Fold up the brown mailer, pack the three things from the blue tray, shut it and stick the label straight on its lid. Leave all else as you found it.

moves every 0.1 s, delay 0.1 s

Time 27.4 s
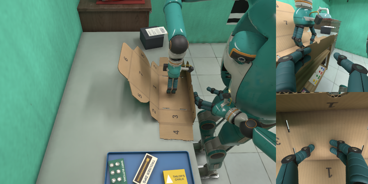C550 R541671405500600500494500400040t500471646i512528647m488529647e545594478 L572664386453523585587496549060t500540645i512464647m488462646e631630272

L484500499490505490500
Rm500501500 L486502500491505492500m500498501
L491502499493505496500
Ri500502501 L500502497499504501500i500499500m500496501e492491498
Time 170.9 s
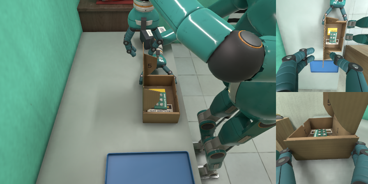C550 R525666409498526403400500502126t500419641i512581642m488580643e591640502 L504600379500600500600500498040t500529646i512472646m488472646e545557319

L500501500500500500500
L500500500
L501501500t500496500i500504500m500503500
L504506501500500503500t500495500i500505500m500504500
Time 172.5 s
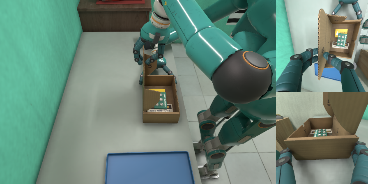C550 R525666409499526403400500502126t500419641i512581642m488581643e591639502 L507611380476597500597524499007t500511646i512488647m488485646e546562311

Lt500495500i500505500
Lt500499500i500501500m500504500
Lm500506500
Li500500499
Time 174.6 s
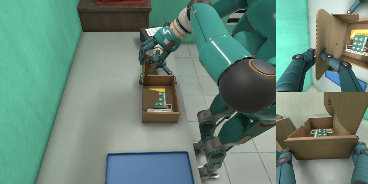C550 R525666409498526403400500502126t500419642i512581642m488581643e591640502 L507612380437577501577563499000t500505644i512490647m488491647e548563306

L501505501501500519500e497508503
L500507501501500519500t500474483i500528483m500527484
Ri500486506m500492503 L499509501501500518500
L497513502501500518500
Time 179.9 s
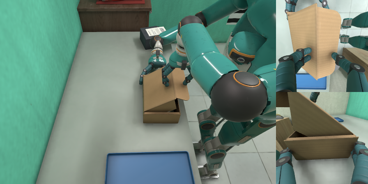C550 R525666409499526403400500501126t500418641i512581642m488580643e591640502 L538638379496600500600504499056t500535646i512463647m488461647e547570307

L496509501501500513500t500501500i500501500m500505500
L494509501501500510500i500503500m500504500
L492508501500500506500i500504500
L490508501500500503500
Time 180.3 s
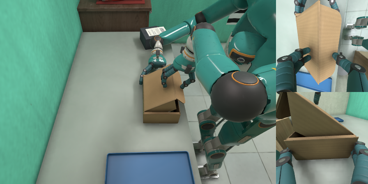C550 R525666409499526403400500501126t500418641i512581642m488580643e591640502 L536642379477597501597523499057t500537646i512462647m488463647e547571307

L489508500t500500499
L490506500500500499500
L492505500500500497500
Lt500498500
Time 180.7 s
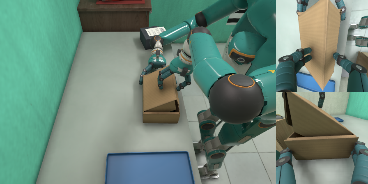C550 R525666409498526403400500502126t500419641i512581642m488580643e591640502 L532645379475597500597525499057t500539645i512465647m488464647e546573307

Lt500497500
L499500500t500496500
hold
L499501500t500495501
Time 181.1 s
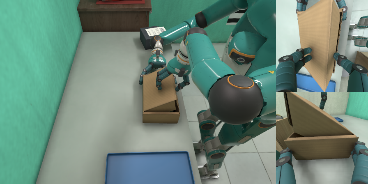C550 R525666409498526403400500502126t500419641i512581642m488580643e591640502 L531645379477597500597523499057t500539645i512465647m488464647e547573307

L501504500500500503500t500498501i500501500m500501500
L504507499500500505500t500495499i500504499m500505499
L509509499500500505500t500495499i500505499
L512510499501500503500t500494499m500505499
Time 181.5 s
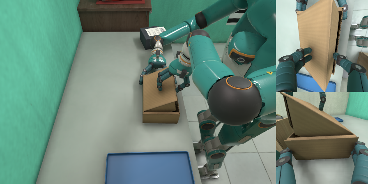C550 R525666409498525403400500502126t500419641i512581642m488580643e591640502 L532647379473596500596527499055t500537645i512465646m488465647e546574307

L516511499500500499500i500505500
L519510499500500495500t500496500e499504502
L518511500500500491500t500501500i500503500m500504500
L513511500500500489500t500504500i500498500m500498500
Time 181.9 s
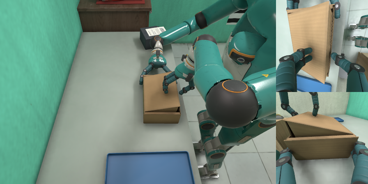C550 R526666409499525403400500501126t500418641i512581642m488580643e591640502 L539651379475597501597525499048t500532645i512467646m488467646e546577307

L508510500499500489500i500497500
L505508500499500491500i500496500
hold
L501503499500500498500t500501501m500501501
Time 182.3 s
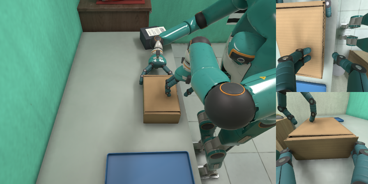C550 R526666409499526403400500501126t500418641i512581642m488580643e591640502 L542655379488599500599512499056t500536645i512463646m488462646e546579307

Ri500487505m500493503 Lm500502501
Li500501500m500503500
Li500502500m500504500
Rt500507503i500494503m500497502 Lm500505500
Rt500501500i500500501m500500501 Lm500505500
Rt500499499i500502499m500501499 Lm500506500
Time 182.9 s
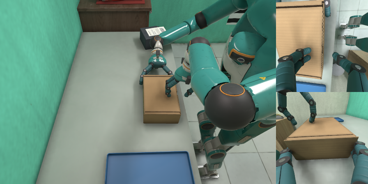C550 R526666409499526403400500501126t500417641i512582642m488581643e591640502 L542655379489599500599511499057t500537646i512464646m488462647e546579307

Rt500498498i500502498m500502498 Lm500506500
Rt500497498i500503497m500504497 Lm500506500
Rt500492495i500508494m500509494
Rt500492494m500508494 Lm500505500
Rt500494496
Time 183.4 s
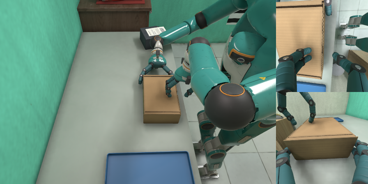C550 R525666409498526403400500502126t500414638i512586639m488585640e591640502 L542655379489599500599511499055t500537646i512464646m488465647e546579307

L500500500
Rm500502499
Lm500503499
Lm500502499
R500499504
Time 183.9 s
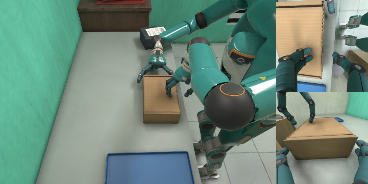C550 R525666409498526403400500502126t500408634i512591635m488592635e591640502 L542655379489599500599511499054t500537646i512464646m488468647e546579307

R500496513 Lm500497500
R501494520502499500500
R502494523505499500500
R501495518505499500500 Lm500498500
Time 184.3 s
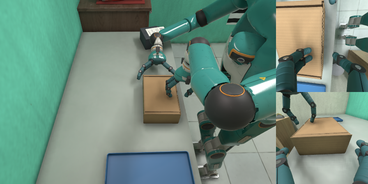C550 R526665415499528404400500501126t500408634i512591635m488592635e592638505 L542655379489599500599511499054t500537646i512464646m488466646e546579307

R500498509
hold
hold
hold
R500492504t500509507i500492506m500490507
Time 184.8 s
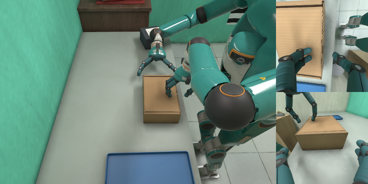C550 R526664418500531405400500500126t500408634i512591635m488592635e592635508 L542655379489599500599511499055t500537646i512464646m488465646e546579307

R501482511501500500500t500512509i500489508m500487509
R503471522502501502500t500513509i500489508m500487509
R506464532505502505500t500514507i500488508m500487507
R511465542509504510500t500513504i500487505m500487504
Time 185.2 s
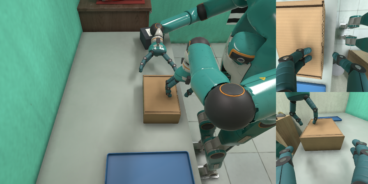C550 R526657423499532405400498501126t500418642i512582642m488581643e593631513 L542655379489599500599511499055t500537646i512464646m488465646e546579307

R515470548513506514500i500486503m500486502e535456541
R519475551516507517500i500487501m500488501
R520476550517507518500i500489500m500488500
R519481547516506517500t500502500i500489500m500489500
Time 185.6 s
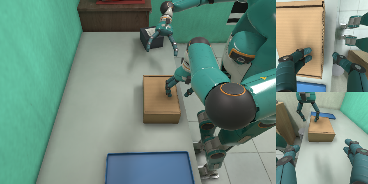C550 R532644443483548414403478507118t500430646i512566647m488565647e607613530 L542655379489599500599511499055t500537646i512464646m488465646e547579307

R518483544515506517500t500508500i500489500m500489500e548456516
R518488543515506517500t500510500i500489500m500489500e554479506
R519494545516506517500t500510500i500489500m500489500e559504496 L500500500
R520497550517507517500t500509499i500489500m500489500e564509490
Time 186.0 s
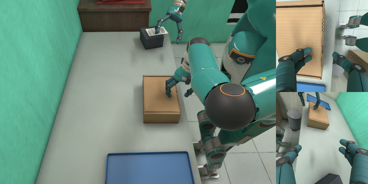C550 R539637463462559429412452508098t500437646i512553647m488552647e629596537 L542655379489599500599511499055t500537646i512464646m488465646e546579307

R520498552517508518500t500509499i500489500m500488500
R520499551517508518500t500509500i500488500m500488500
R520500552517507518500t500509500i500488500m500488500
R520500551517507518500t500510500i500494500m500495500
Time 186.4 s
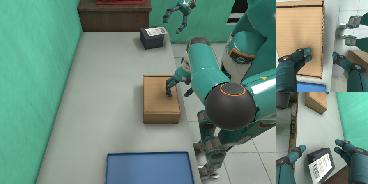C550 R547636485439561450429430502074t500448646i512541647m488539647e656600531 L542655379489599500599511499055t500537646i512464646m488465646e546579307

R519500549517508518500t500510500i500495500m500495500
R516500540514507515500t500510500i500496500
R511500528510505510500t500511500
R506500515506503505500t500508499i500492499m500492499
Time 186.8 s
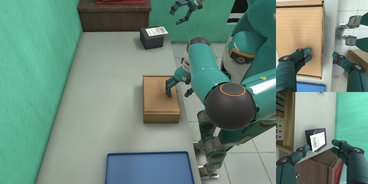C550 R555635506420552471448415490056t500460646i512533647m488532647e676606517 L542655379489599500599511499055t500537646i512464646m488465646e546579307

R502501506t500503500i500499500m500499500
R500500501t500507499i500495499m500496499
Rt500501500i500503500m500503500
Ri500499500m500499500
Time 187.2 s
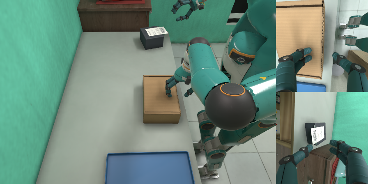C550 R556635510417550476452414486044t500467645i512528647m488528647e679608514 L542655379489599500599511499055t500537646i512464646m488465646e546579307

R498505499499500502500t500507500i500496500m500496500
R496512498498500505500t500511500i500493500
R492525498497500511500i500495500m500495500
R487538497496500516500t500504500i500495500m500496500
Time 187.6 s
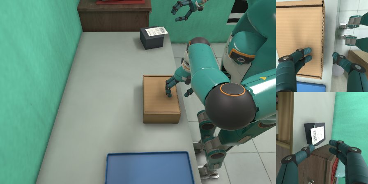C550 R556638509415547475455412488034t500474645i512525646m488525646e679611512 L542655379489599500599511499055t500537646i512464646m488465646e546579307

R482543495495500518500t500502500i500496500m500496500
R479539493495500518500t500502500i500498500m500499500
R478527492496500514500t500511497i500493498m500493498
R478514492498500509500t500503499i500497499m500498499
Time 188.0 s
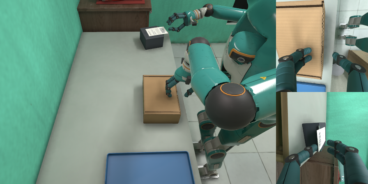C550 R548653508406522473478403494024t500479645i512520646m488521646e672637495 L542655379489599500599511499055t500537646i512464646m488465646e546579307

R483505495t500509497i500492498m500492498
R490501497500500501500t500494502i500502501m500501501
R495500499
hold
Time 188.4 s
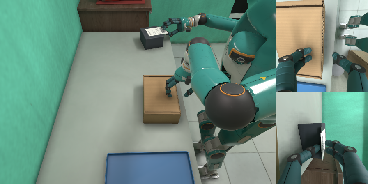C550 R541656505405513473487401497012t500486643i512515645m488516645e664644490 L542655379489599500599511499055t500537646i512464646m488465646e546579307

Rt500497501
hold
Rt500501500
Rt500505500i500496501m500496501
hold
